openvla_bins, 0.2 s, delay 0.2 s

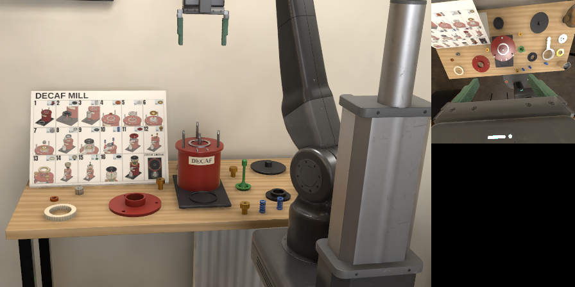R -37 -286 1479, -3 96 28, 99 -2 16, 110. Base. Camera 652, 3 -95 -32

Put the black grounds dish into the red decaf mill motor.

129 126 133 128 128 128 255 128 128 128
